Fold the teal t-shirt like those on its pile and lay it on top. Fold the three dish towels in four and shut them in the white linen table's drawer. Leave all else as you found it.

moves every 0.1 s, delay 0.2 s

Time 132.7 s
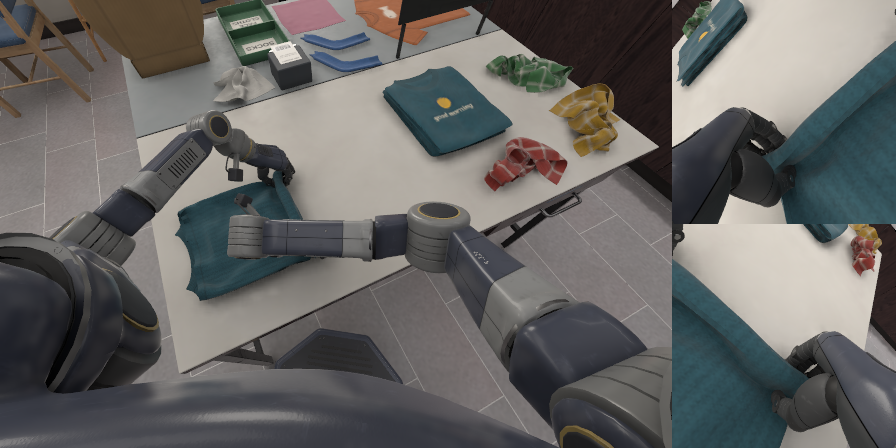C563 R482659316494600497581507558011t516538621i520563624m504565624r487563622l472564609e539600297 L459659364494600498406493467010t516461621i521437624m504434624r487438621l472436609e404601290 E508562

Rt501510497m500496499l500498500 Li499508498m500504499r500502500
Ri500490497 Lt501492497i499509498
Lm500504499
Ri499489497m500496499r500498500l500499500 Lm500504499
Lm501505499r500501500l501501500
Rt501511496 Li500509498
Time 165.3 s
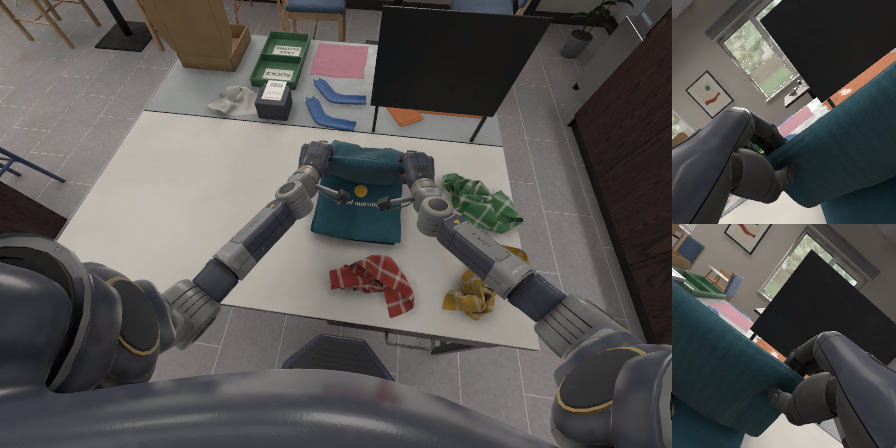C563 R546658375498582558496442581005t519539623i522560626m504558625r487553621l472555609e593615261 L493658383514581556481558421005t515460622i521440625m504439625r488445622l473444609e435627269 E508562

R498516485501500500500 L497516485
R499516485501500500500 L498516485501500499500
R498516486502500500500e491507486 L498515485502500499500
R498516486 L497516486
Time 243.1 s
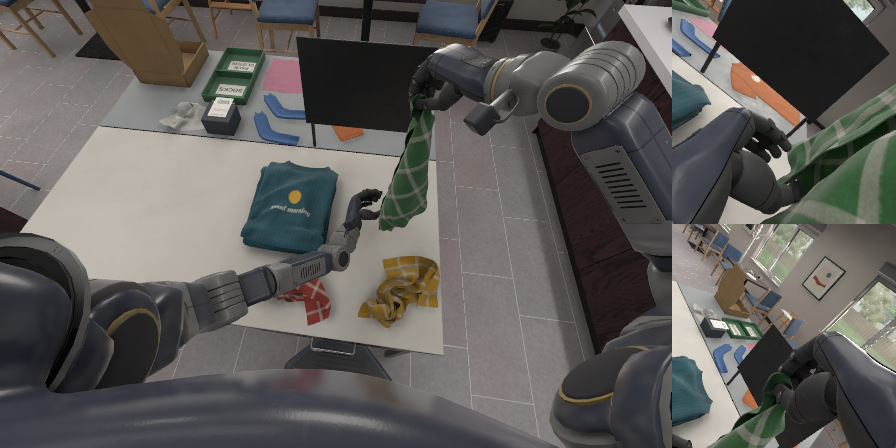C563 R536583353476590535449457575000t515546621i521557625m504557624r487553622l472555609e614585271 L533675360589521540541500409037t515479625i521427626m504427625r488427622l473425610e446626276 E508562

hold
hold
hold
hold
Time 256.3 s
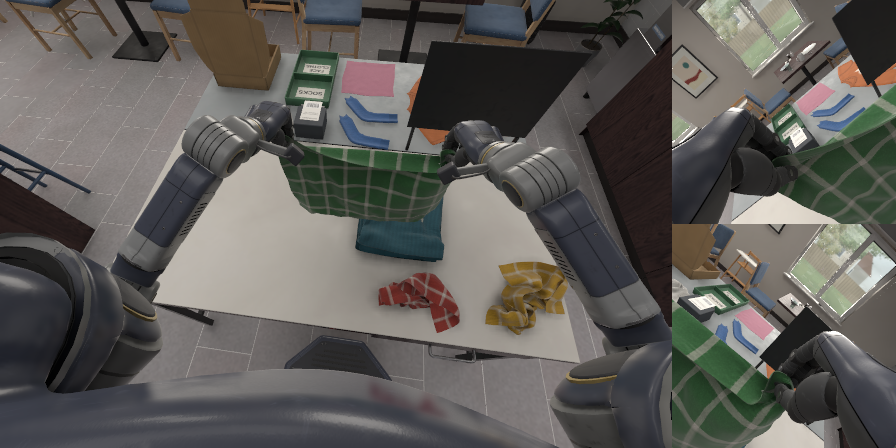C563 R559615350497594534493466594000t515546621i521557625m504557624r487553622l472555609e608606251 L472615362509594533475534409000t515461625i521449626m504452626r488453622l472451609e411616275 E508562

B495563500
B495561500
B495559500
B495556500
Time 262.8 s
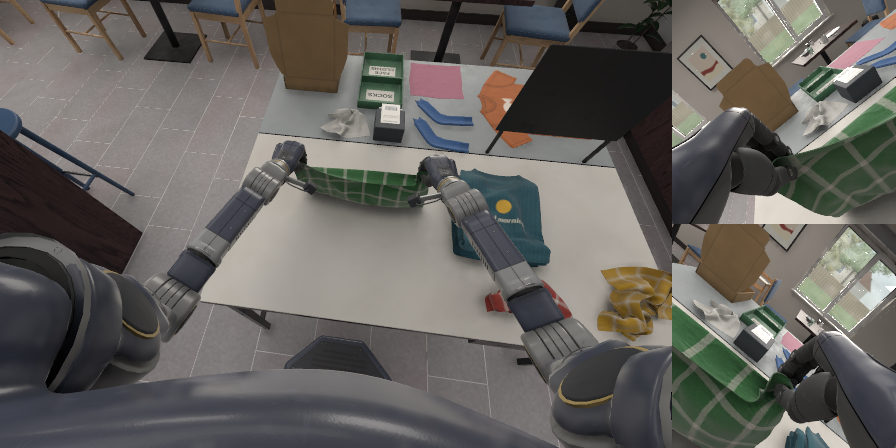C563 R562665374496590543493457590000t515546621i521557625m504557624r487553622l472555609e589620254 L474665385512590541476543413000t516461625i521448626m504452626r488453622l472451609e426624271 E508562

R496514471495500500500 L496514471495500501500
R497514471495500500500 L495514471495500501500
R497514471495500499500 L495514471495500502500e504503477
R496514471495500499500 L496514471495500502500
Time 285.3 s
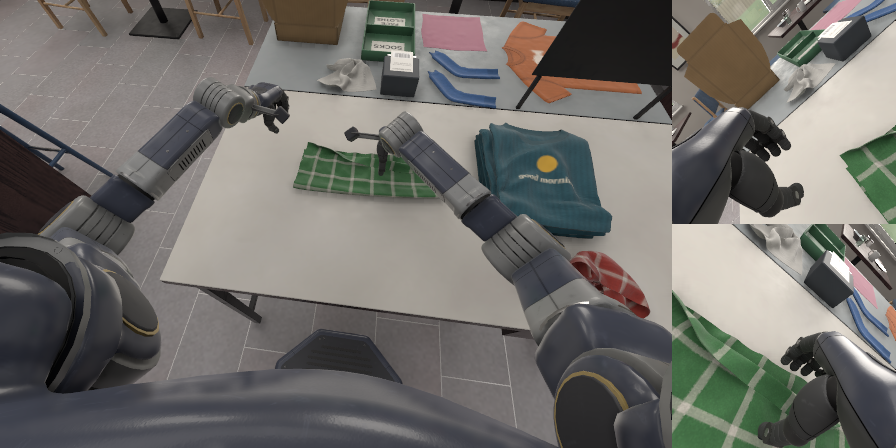C563 R532655383500600501512499599072t515503624i521590625m504590625r487591622l473591609e575604291 L462630394508597525471526408041t515481624i521425625m504425625r488424621l472423610e405597294 E508562

R504500493t500505500i500495500m500495500r500495500
R504500493t500505500i500495500m500495500r500495500l500496500
R504500494t500505500i500495500m500495500r500495500l500496500
R503500494t500504500i500495500m500495500r500495500l500495500
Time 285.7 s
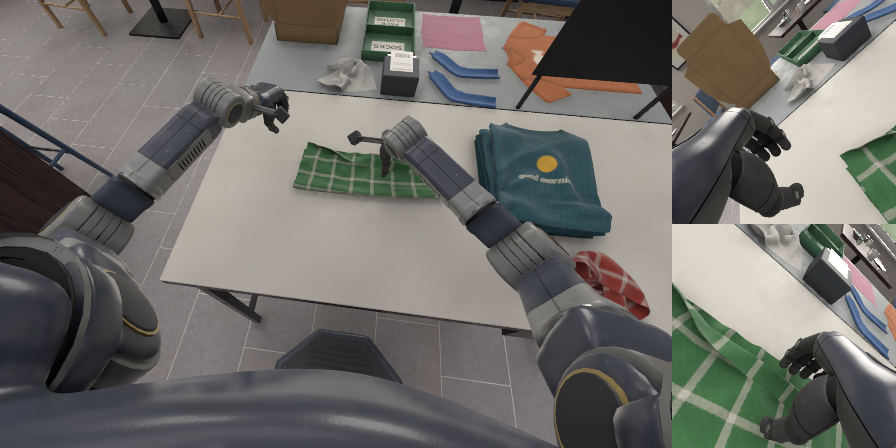C563 R534655380500600501512499599060t515509624i521584625m504584625r487586622l473584609e577606288 L462630394508597525471526408041t515481624i521425625m504425625r488424621l472423610e405597294 E508562

R502500494t500504500i500495500m500495500r500495500l500495500
R502500495t500504500i500495500m500495500r500495500l500495500
R502500496t500504500i500495500m500495500r500495500
Rt500504500r500495500
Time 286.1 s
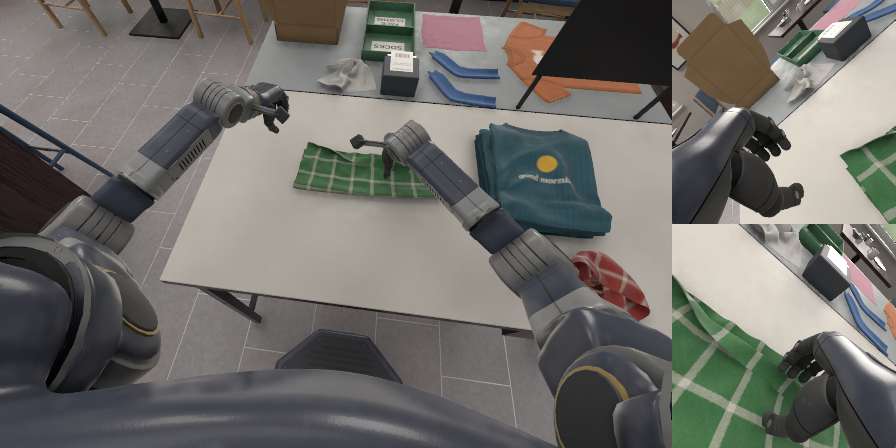C563 R535655378500600501512499599048t515514624i521578625m504578625r487579622l473579609e578607286 L462630394508597525471526408041t515481624i521425625m504425625r488424621l472423610e405597294 E508562

Rt500504500
Ri500498500m500499500
Rt501509498i500494499m500497499
Rt500502500i500498500m500499500
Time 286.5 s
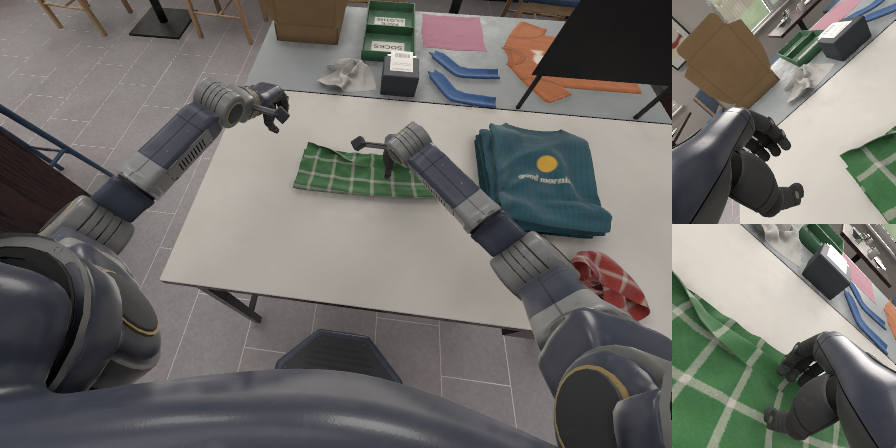C563 R535655377500600501512499599039t515519624i521573625m504573625r487573622l473575609e579608286 L462630394508597525471526408041t515481624i521425625m504425625r488424621l472423610e405597294 E508562

Rt500499500i500502500m500501500
R500501499
R500504499
R500507498
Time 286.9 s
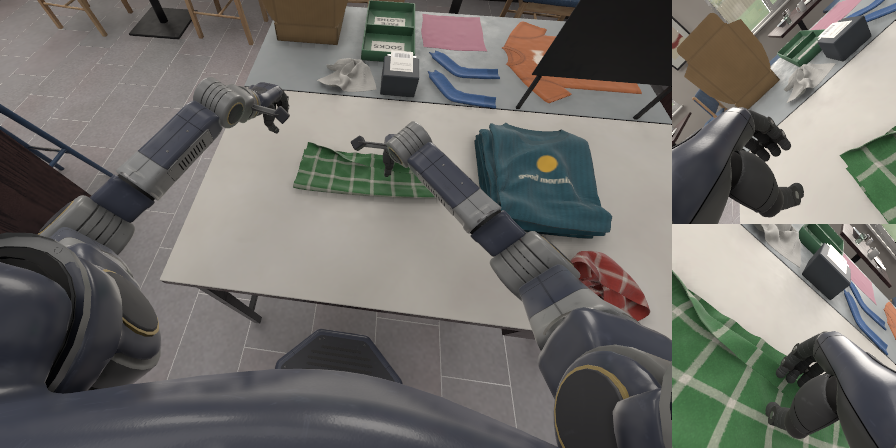C563 R535655377500600501512499599033t515523624i521570625m504571625r487573622l473575609e579607286 L462630394508597525471526408041t515481624i521425625m504425625r488424621l472423610e405597294 E508562

R501508498
R501508499
R501508499
R500507499
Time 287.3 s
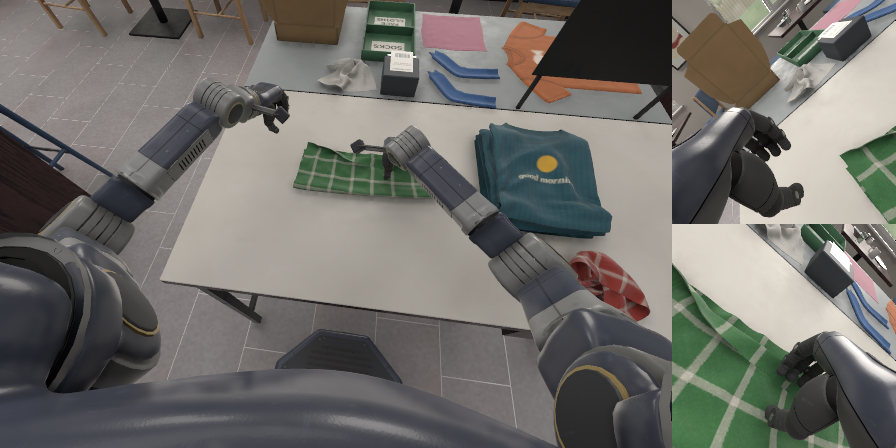C563 R535658377500600501512499599037t515521624i521573625m504573625r487573622l473575609e578608285 L462630394508597525471526408041t515481624i521425625m504425625r488424621l472423610e405597294 E508562

R500505499
R500502499
hold
hold
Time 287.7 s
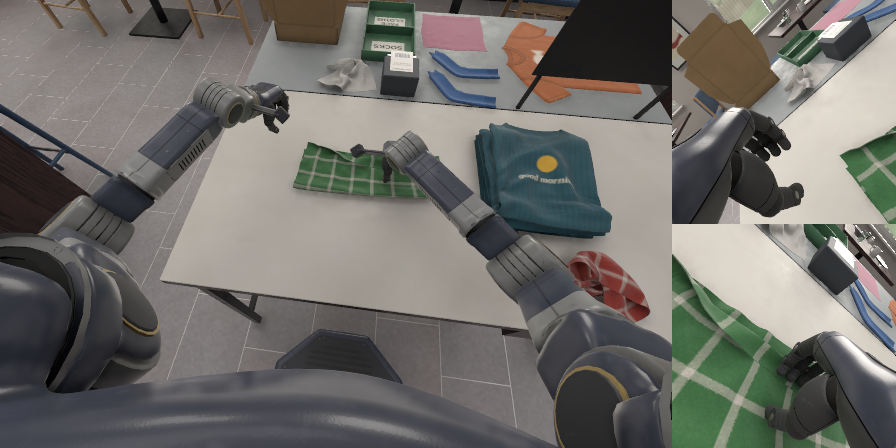C563 R535661377500600501512499599037t515521624i521573625m504573625r487573622l473575609e577609285 L462630394508597525471526408041t515481624i521425625m504425625r488424621l472423610e405597294 E508562

R501500500t500497500i500503500m500503500r500503500l500503500
R501500501t500495500i501506500m500506500r500505500l500505500
R501500502i501508500m500508500r500505500l500505500
R501500503t500496500i501507500m500507500r500504500
R501500503t500495500i500508500m499507500r500504500l500504500
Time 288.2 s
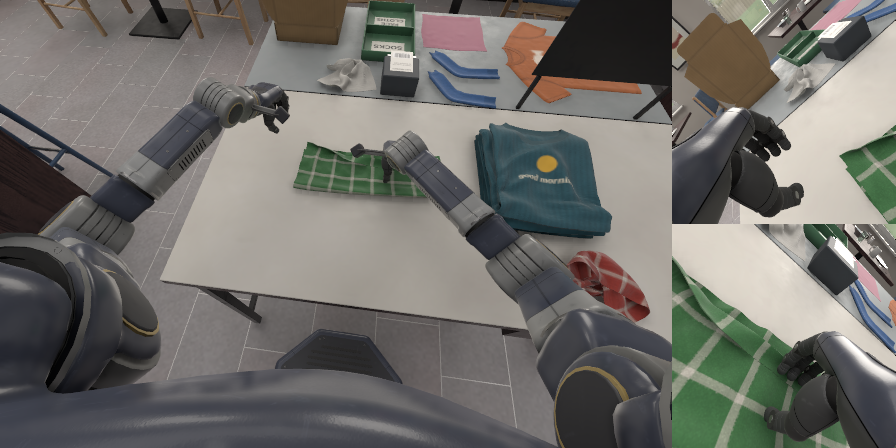C563 R536661378500600501512499599043t515518624i521576625m504576625r487576622l473579609e577609285 L462630394508597525471526408041t515481624i521425625m504425625r488424621l472423610e405597294 E508562

R501500502i500507500m499507500r500504500l500504500
R501500502t500494500i500508500m499508500r500505500l500505500
R501500502t500495500i500507500m500507500r500505500l500504500
R501500502t500493501i500507500m500507501r500505500l500504500
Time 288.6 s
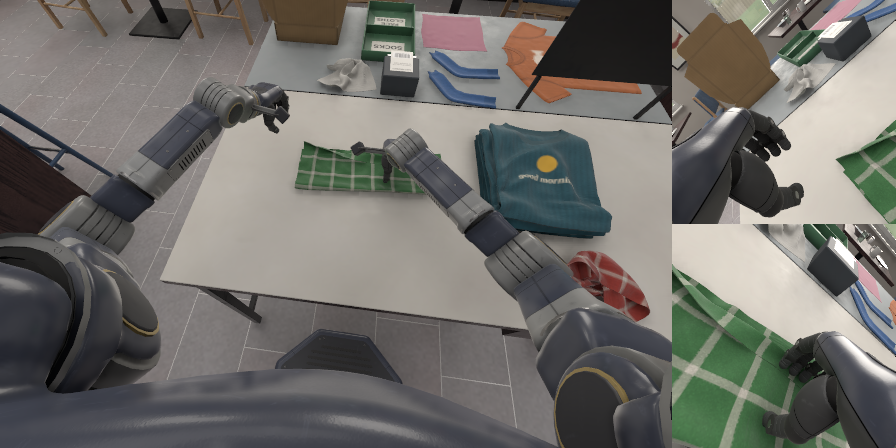C563 R536662379500600501512499599056t515513624i521584625m504584625r487581622l473584609e577608286 L462630394508597525471526408041t515481624i521425625m504425625r488424621l472423610e405597294 E508562

R501500502t500493501i500506500m500506501r500504500l500504500
R501500502t500491500i499506500m500507501r500505500
R501500502t500490500i499505500m501508500r500506500l500505498e500495506
R501501502t501491499i499500500
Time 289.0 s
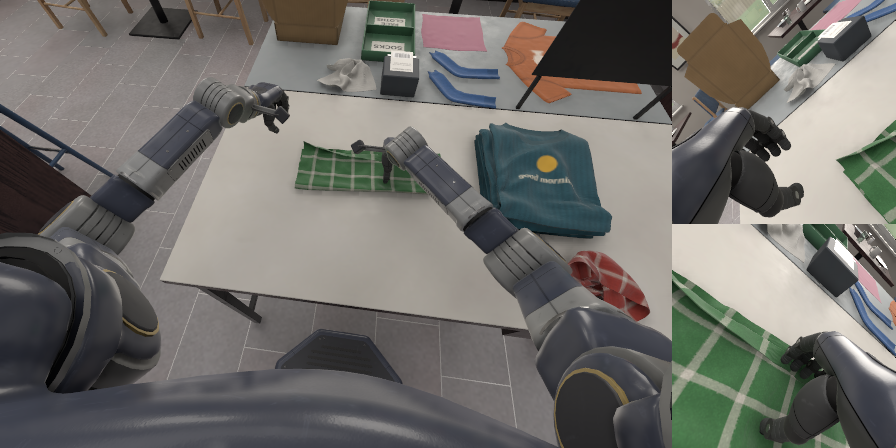C563 R536661381500600501512499599071t515506625i521592625m503591625r487587622l472590609e576607287 L462630394508597525471526408041t515481624i521425625m504425625r488424621l472423610e405597294 E508562

R501501502i501500500m501508499r500506500l500507497
R501500502t500499500i501500500
R501500502t500497500i501503500m500508500r500505500l499507497
R501500502t500499500i500503500m500506500
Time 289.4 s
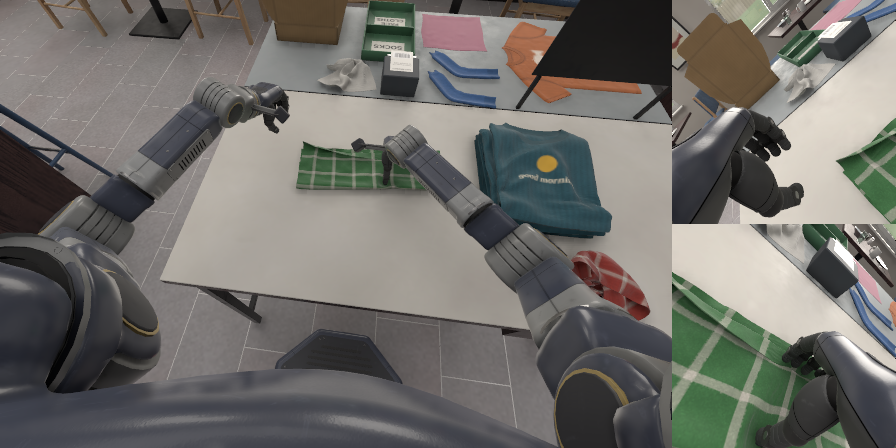C563 R536662382500600501512499599083t515497624i521595625m504596625r487593622l473591608e576606289 L462630394508597525471526408041t515481624i521425625m504425625r488424621l472423610e405597295 E508562

R501500502t500496500i500506500m500506500r500505500l499506497
R501500502t500496500i500505500m500505500l499506497
R501500502t500495499i500505499m499505500r500505499l499506497
R501500502t500495499i500505499m499505500l499506497
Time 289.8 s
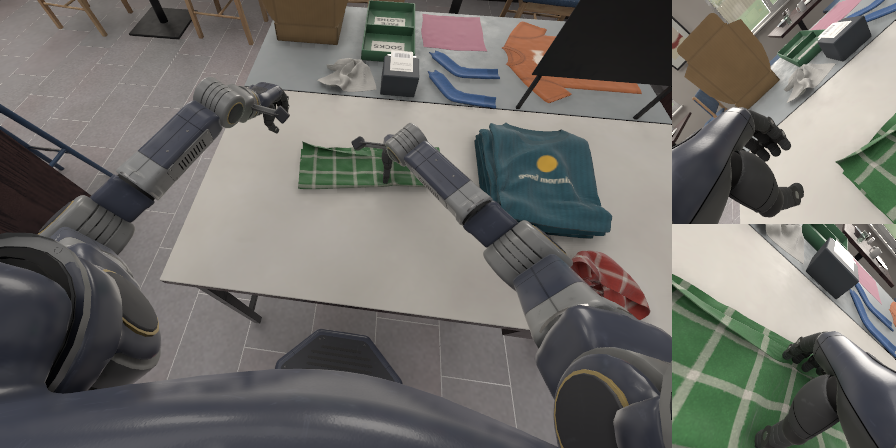C563 R536662384500600501512499599093t515494624i521601625m505604625r487600622l473596607e576605289 L462630394508597525471526408041t515481624i521425625m504425625r488424621l472423610e405597294 E508562

R500500502t500493498i499506498m499506500r501505500l500506497
R500500503t500492497m500506499r501504500l500506497
R501500502i499500500
R501500501t501496498i500498501r500501500
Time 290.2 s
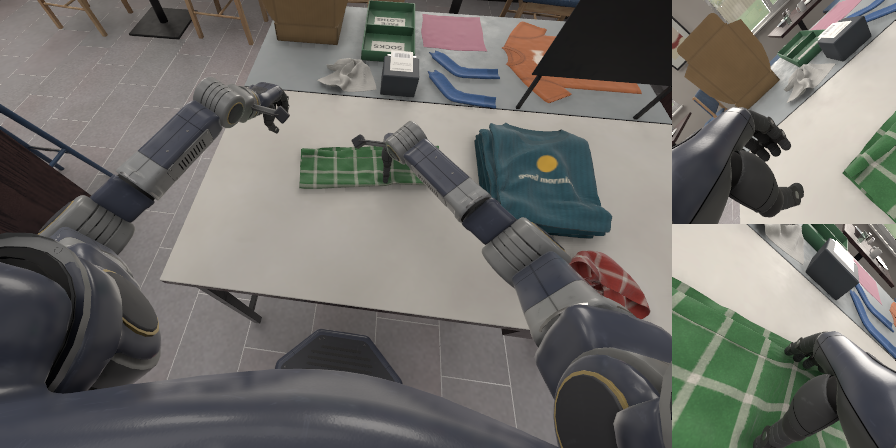C563 R536662385500600501512499599096t515489623i521607624m504609625r487605622l472602604e575605290 L462630394508597525471526408041t515481624i521425625m504425625r488424621l472423610e405597294 E508562

Rt501500500m500500501
Rt500503502m500499501
Rm500498501
Rm500497500
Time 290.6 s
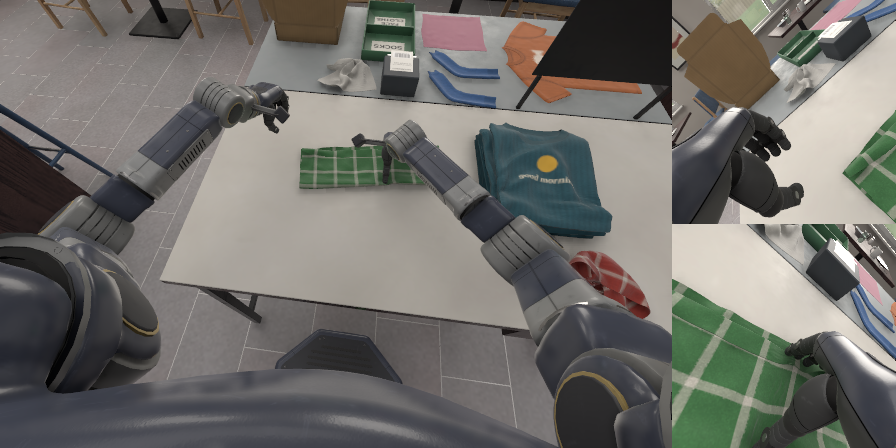C563 R536662386500600501512499599096t515484621i521606624m504611625r488607622l472604602e574604291 L462630394508597525471526408041t515481624i521425625m504425625r488424621l472423610e405597294 E508562

Rt500501500m500496500
R501497498t500502500i500499500m500494500r500498500l500499500 L502500498500499500500
R501491498t500502501m500494501 L506503494499497500500
R502485498t500506502i500497501m500498501r500494500l500497502 L510507489497496501500
R503480499499500500500t500504501i500497501m500496500r500496500l499500500 L514510486495494501500e509505504
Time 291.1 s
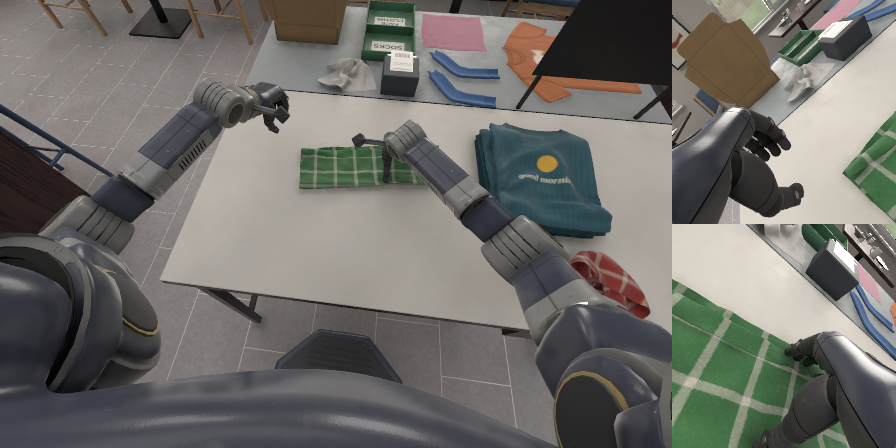C563 R537661385500600501512499599096t515488623i521605624m504607625r488607622l472604603e575604291 L463630394508597524472526407041t515481624i521425625m504425625r488424621l472423610e405597294 E508562

R504482498t500506501i500493501m500496500r500495500l499498501 L516513484495492501500e511506505
R505490497r500496500 L516513484496493501500
R507496497500499501500t500505500i500496500m500495500r500495500l500499500 L515512484496495501500
R509498495t500504500i501497500r500495500l500499500 L514512485497496501500
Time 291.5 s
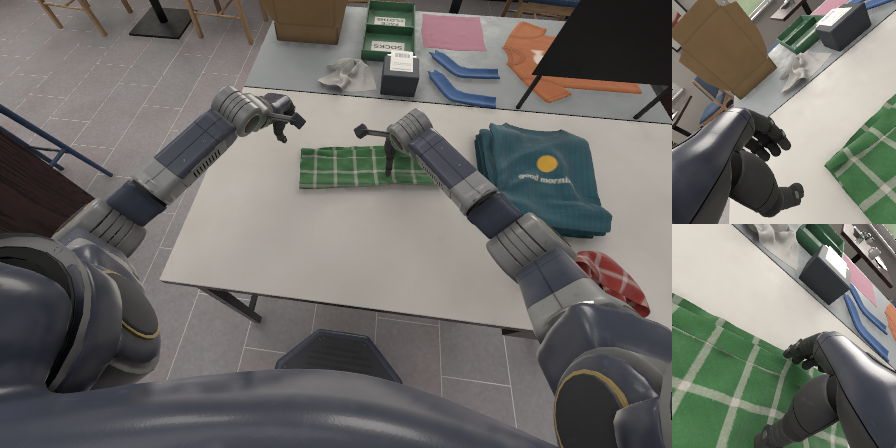C563 R537654385500600500512500599092t515494624i521600626m504602625r488601622l472600605e576603291 L468635389505598519480519404041t515481624i521425625m504425625r488424621l472423610e408600295 E508562

R510498494500499500500t500504500i501496500m500496500r500495500l500495503 L514512485497495500500
R511499493500499500500t500504500i500496500m500495500r500495500 L513512485496495500500
R513500493500498500500t500504500i500496500m500495500r500495500l501492503 L513511486496496500500
R515500492t500504500i500496500m500495500r500495500 L512511486497496501500
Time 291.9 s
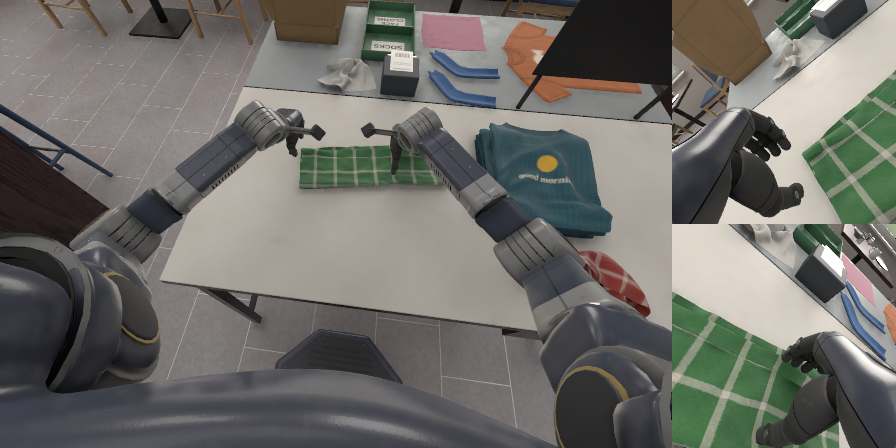C563 R541653384500600500511500599082t515499625i521594626m504597625r488595622l472597606e579604289 L474640382503599514488514402041t515481624i521425625m504425625r488424621l472423610e413604294 E508562

R516499491500499500500t500504500i500496500m500495500r500495500l500494501 L512511486497496501500
R518499489500499500500t500504500i500496500m500495500r500495500l500496501e512502490 L511510487497496500500
R519499489500499500500t500509500i500491500m500490500r500495500l500494500 L510510488497495500500
R520499489500499500500t500504500i500498500m500499500l500499500 L510510488497495500500
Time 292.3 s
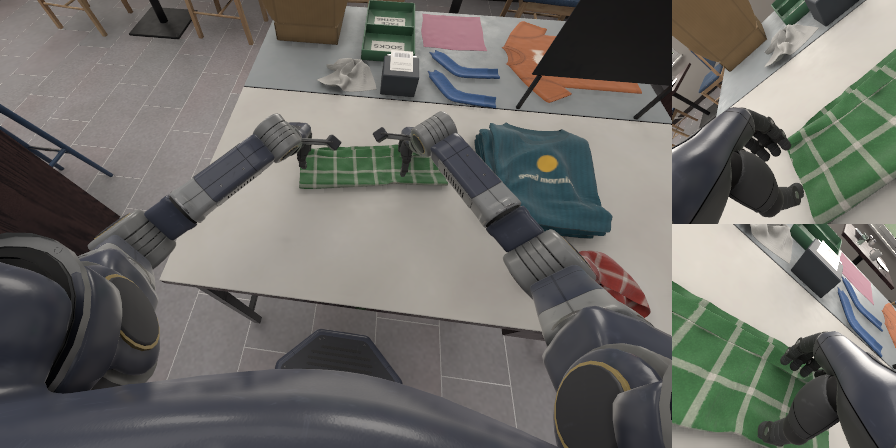C563 R547653381500600500509500600071t515504625i521589626m504591625r488588622l473589609e583606285 L479646376501600509494509401041t515481624i521425625m504425625r488424621l472423610e417607294 E508562

R522499488500498500500t499500500m500499500l500499500 L509509489496496500500e508501505
R524499486t500503500i500495500m500495500r499495500l500495500 L508509490496496500500
R523499487500499500500t500509500i500491500m500491500l500494500 L507508491497496501500
R518500489t500504500i500499500m500499500r500497500l500498500 L505506493498496501500
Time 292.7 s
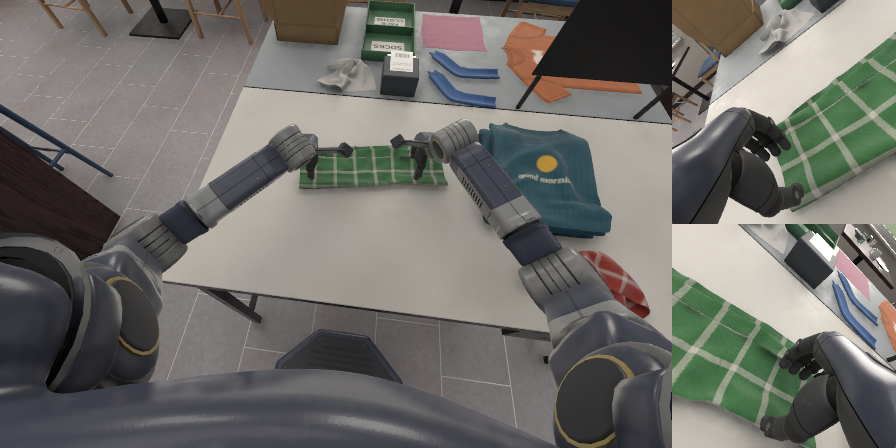C563 R556653376500600500507500600061t515509625i521585626m504586626r488584622l472585609e589608279 L484650371501600504501504400041t515481624i521425625m504425625r488424621l472423610e421609295 E508562

R512499493i500498500m500498500r500498500l500498500 L503503495
R506499496t500499500i500499500r500496500l500498500 L501501497499499500500
Rt500509499i500493499m500495499
Rt500501500i500498500m500498500r500498500
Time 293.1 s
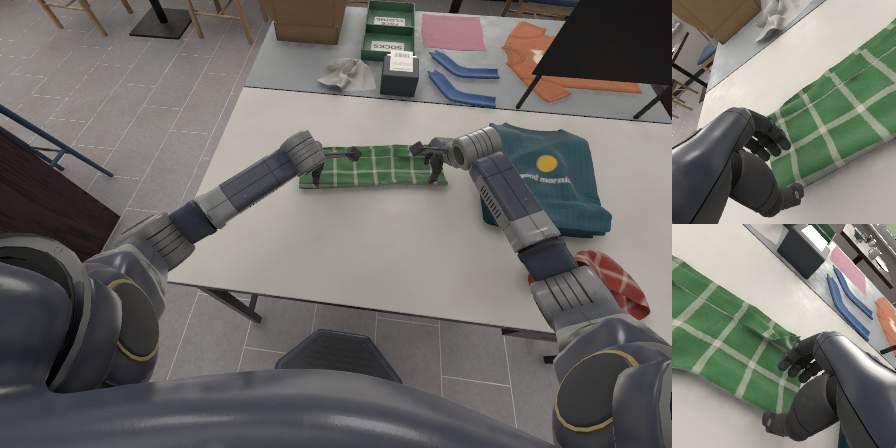C563 R564653372500600500506500600052t515514625i521580626m504581626r487579622l472580609e592610273 L486653369500600500507500400041t515481624i521425625m504425625r488424621l472423610e423610296 E508562

Rt500503500i500498500m500498500r500499500
Rt501509498i500494499m500496499
Rt500503500i500498500m500499500
R499499499t500499500i500501500m500499500
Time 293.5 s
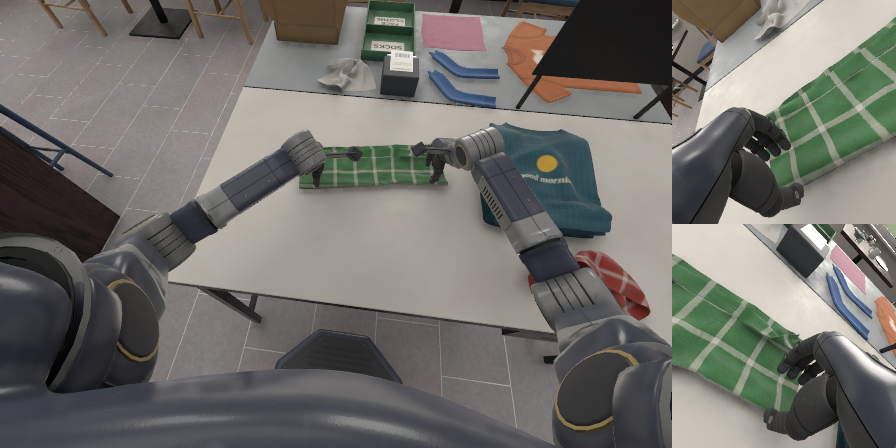C563 R565653372500600500506500600044t515518624i521576625m504577625r487576622l472578609e592610272 L486653368500600500507500400041t515481624i521425625m504425625r488424621l472423610e424610296 E508562

hold
R499500499
R499500499
hold
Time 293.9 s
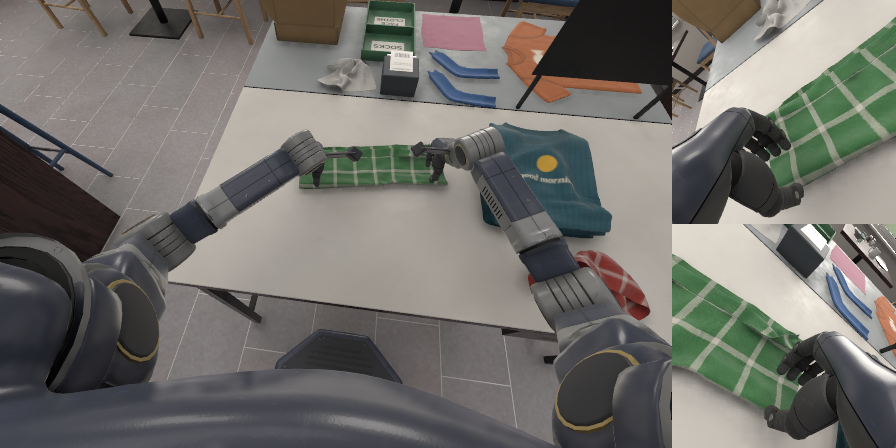C563 R565653372500600500506500600039t515520624i521574625m504575625r487576622l472578609e592610272 L486653368500600500507500400041t515481624i521425625m504425625r488424621l472423610e423610296 E508562

hold
R500501499 L499502499
R500504499 L499505499
R500508498 L500508498
R500511498e500500499 L500510497
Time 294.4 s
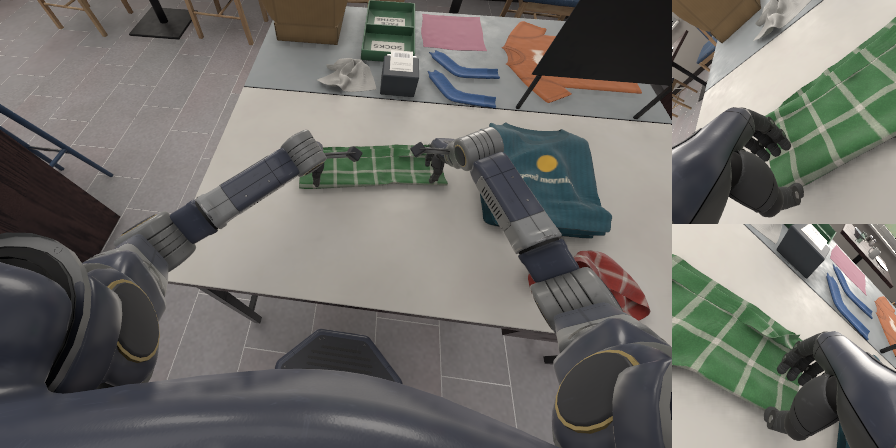C563 R565653372500600500506500600041t515519624i521575625m504575625r487576622l472578609e592610272 L486654368500600500507500400041t515481624i521425625m504425625r488424621l472423610e423610296 E508562

R501513498 L500512497
R501512498 L500513498
R500510498 L500510498
R500507499 L500507498
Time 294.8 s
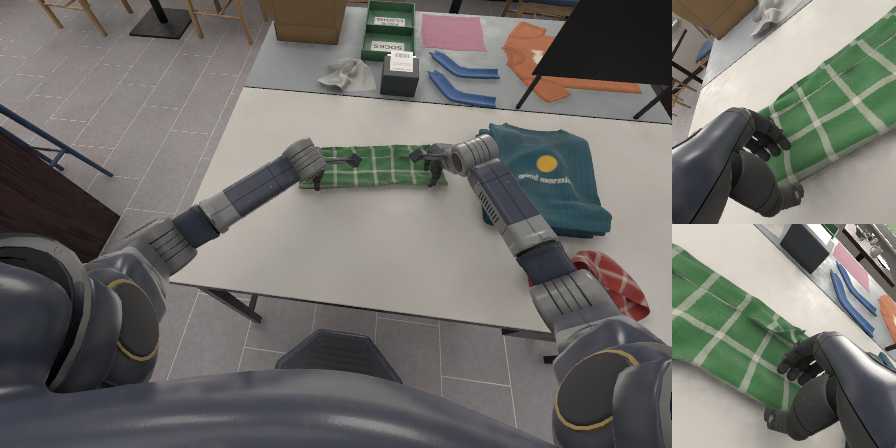C563 R565658371500600500506500600041t515519624i521575625m504575625r487576622l472578609e592611271 L486658368500600500507500400041t515481624i521425625m504425625r488424621l472423610e424612294 E508562

R500504499 L499504498
hold
Rm500501500 Li500499501
hold
